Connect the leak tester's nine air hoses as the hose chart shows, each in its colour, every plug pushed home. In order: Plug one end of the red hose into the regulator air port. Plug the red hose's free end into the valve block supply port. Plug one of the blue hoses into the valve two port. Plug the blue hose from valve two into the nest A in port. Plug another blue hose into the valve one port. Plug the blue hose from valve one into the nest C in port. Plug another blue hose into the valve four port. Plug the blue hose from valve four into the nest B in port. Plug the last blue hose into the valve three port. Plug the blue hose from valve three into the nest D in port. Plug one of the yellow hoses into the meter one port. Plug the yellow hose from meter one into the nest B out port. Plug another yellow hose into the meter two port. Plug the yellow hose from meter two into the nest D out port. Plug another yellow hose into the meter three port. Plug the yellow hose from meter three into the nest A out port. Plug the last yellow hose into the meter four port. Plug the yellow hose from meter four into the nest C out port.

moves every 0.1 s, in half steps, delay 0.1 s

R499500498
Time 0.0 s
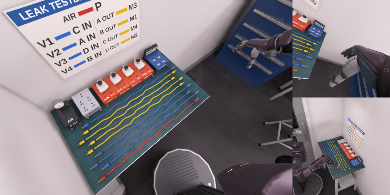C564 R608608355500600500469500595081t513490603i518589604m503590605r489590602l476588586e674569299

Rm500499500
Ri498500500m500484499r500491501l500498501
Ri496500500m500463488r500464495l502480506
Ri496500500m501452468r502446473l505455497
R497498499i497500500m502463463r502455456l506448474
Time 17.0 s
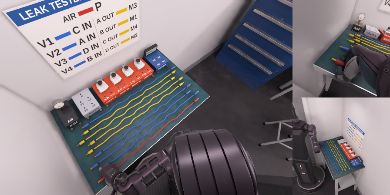C564 R458681236467590472436500577007t515526590i515553591m505537562r492534556l482533550e543628268

Ri501495500
R499504498i500499500
Rt500499500i500501500
Rt500505497i501493496m500500499r500500499l501500499
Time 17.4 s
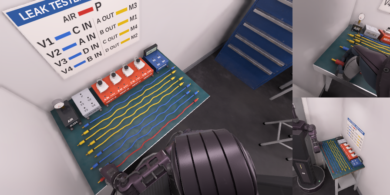C564 R458682236466590472436500577004t515528590i515551591m505537562r492534556l482533550e543628268

Rt502513492i503485491m500500497r500500497l501500498
Rt502520488i504480487
Rt502519489m500500497l501500498
Rt502520489i504481488m500500497r500500498l501500498
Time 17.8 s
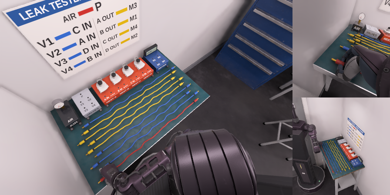C564 R458682236467590472436500577001t515529588i516548590m505537559r492534553l482533548e543628268

Rr500500498
Rm500500497r500500498l500500498
Rt503520488i504481487r500500498l500500498
hold
Rm500500498r500500498l500500498
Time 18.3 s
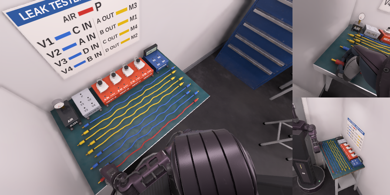C564 R458682236467590472436500577001t515529589i516548590m505537555r492533550l482533545e543628268

hold
hold
Rm500501499r500501498l500501499
Rl502498503
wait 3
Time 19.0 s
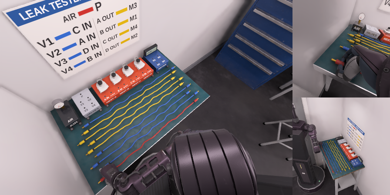C564 R458682236467590472436500577001t515529589i516548590m505538553r492534548l484531547e543628268

hold
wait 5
R497476499e499498512
R495450502502496499500e497494521
R484436514505484498500e484490542
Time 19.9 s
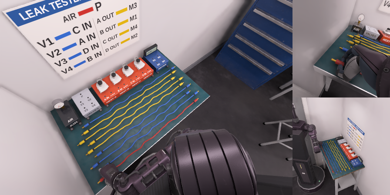C564 R457677236467590472435500576001t515529589i516548591m505538553r492534548l484531547e542628270

R477438526508474494500e469486562
R470448531512468492500e456482573
R468458532512466492500
R467464533512466492500
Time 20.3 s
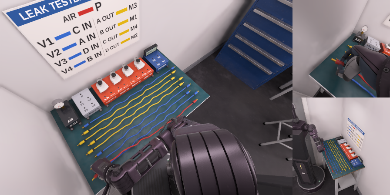C564 R453667242476593473422498563001t515529589i516548591m505538553r492534548l484531547e537625280

R467468535512466492500
R467472535515466493500
R465474538517468494500
R463478539520470495500
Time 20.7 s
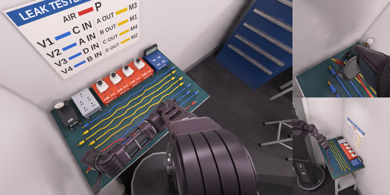C564 R446660251488597479408497539001t515529589i516548591m505538553r492534548l484531547e523617297

R463480539523472496500
R461482540523472498500
R462486542525472497500
R462488542526474499500
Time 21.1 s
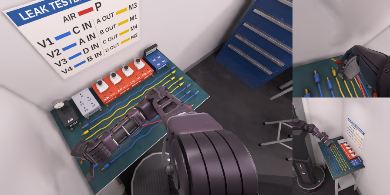C564 R438656260493600494402494518001t515529589i516548591m505538553r492534548l484531547e514609305

R460488542526474499500
R460490542527476501500
R461492544527476501500
R462494542529476500500
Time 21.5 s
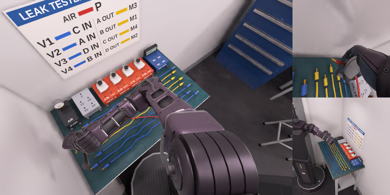C564 R429654271493599512400493499001t515529589i516548591m505538553r492534548l484531547e508603309

R462494542529478502500
R462494542528478505500
R463496543530478504500
R463498543530480504500
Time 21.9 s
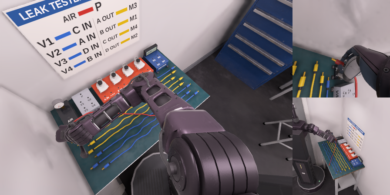C564 R422653280488595529402493483001t515529589i516548591m505538553r492534548l484531547e504599310

R465498543530480504500
R465500543530480504500
R466502542533482505500
R470506540534484507500
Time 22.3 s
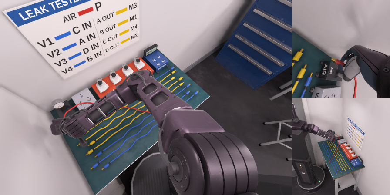C564 R413653291479584550406497466001t515529589i516548591m505538553r492534548l484531547e499597310

R472508539534488507500
R475514538533492509500
R480518533534494513500
R486522531533496515500e497524479
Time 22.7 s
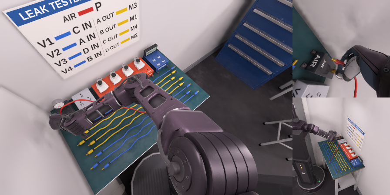C564 R408655299472571565408500460001t515529589i516548591m505538553r492534548l484531547e498599308

R488522527531498514500
R490518522526500513500
R493516514519500509500
R496508506511500506500
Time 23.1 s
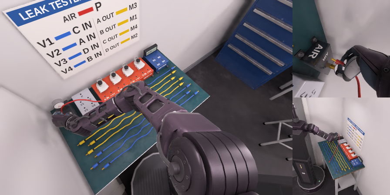C564 R404660306465552578409500459001t515529589i516548591m505538553r492534548l484531547e497605302

R501502502505500502500
R502498499
hold
hold
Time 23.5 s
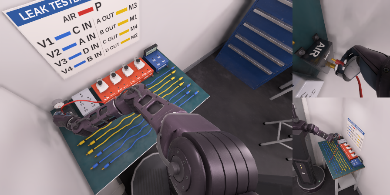C564 R404660306464550579409500459001t515529589i516548591m505538553r492534548l484531547e497606302

hold
hold
hold
R502498499
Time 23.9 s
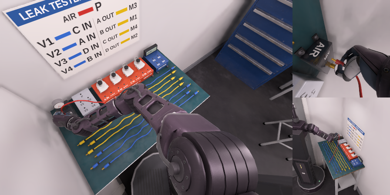C564 R404660306464550579409500459001t515529589i516548591m505538553r492534548l484531547e497606302

R504498498
hold
hold
hold
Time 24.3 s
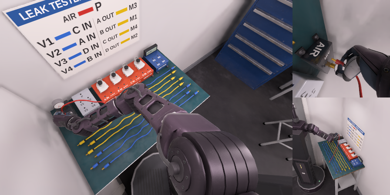C564 R405660306464550579409500459001t515529589i516548591m505538553r492534548l484531547e497606302

hold
hold
hold
hold
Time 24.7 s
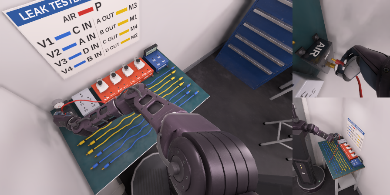C564 R405660306464550579409500459001t515529589i516548591m505538553r492534548l484531547e497606302

hold
hold
hold
hold
hold
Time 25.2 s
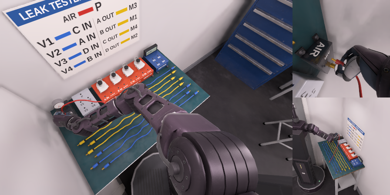C564 R405660306464550579409500459001t515529589i516548591m505538553r492534548l484531547e497606302

hold
hold
hold
hold
hold
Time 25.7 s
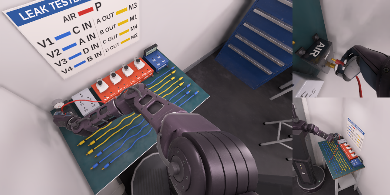C564 R405660306464550579409500459001t515529589i516548591m505538553r492534548l484531547e497606302

hold
hold
hold
hold
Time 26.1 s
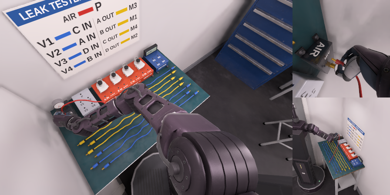C564 R405660306464550579409500459001t515529589i516548591m505538553r492534548l484531547e497606302

hold
hold
hold
hold
hold
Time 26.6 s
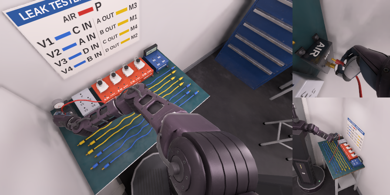C564 R405660306464550579409500459001t515529589i516548591m505538553r492534548l484531547e497606302

hold
hold
hold
hold
hold
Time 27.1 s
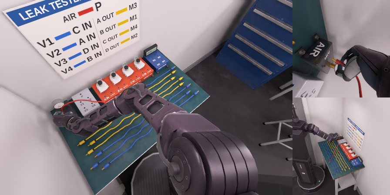C564 R405660306464550579409500459001t515529589i516548591m505538553r492534548l484531547e497606302

hold
hold
hold
hold
R499502498508500503500
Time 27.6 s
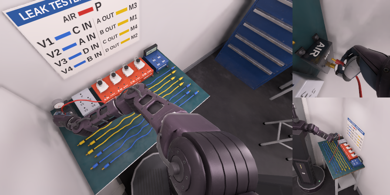C564 R405660306464550579409500459001t515529589i516548591m505538553r492534548l484531547e497606302

R499506498513500505500
R500508496516500506500
R500508496516500506500
R501512497
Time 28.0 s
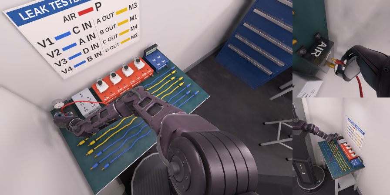C564 R404661306463543582409501459001t515529589i516548591m505538553r492534548l484531547e497608299

R501516497503500503500
R501512497
hold
hold
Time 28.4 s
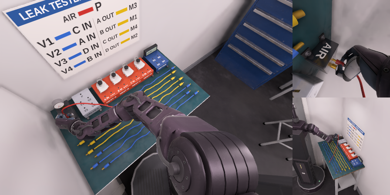C564 R404663306462538584409500459001t515529589i516548591m505538553r492534548l484531547e497610296

hold
R502502499
hold
R502504499497500499500
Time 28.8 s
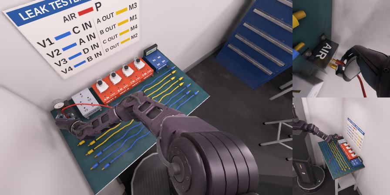C564 R404663306462538584409500459001t515529589i516548591m505538553r492534548l484531547e497610296

R503506497493500499500
R504508498485500500500
R504512498479500503500
R504516500481500506500
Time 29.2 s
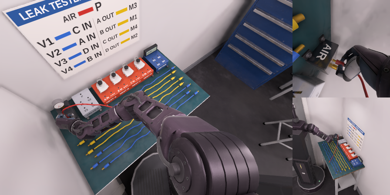C564 R404664306462543582409497459001t514529589i516548591m505538553r492534548l484531547e497610297

R503514501487500510500
R504516498496500511500
R504522498505500511500
R504524498509500509500
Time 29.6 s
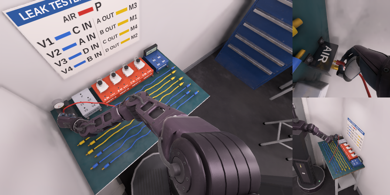C564 R405665306458546578410486460001t512530589i515548591m505538553r492534548l484531547e499612295

R504522498
R502516499503500501500
hold
hold
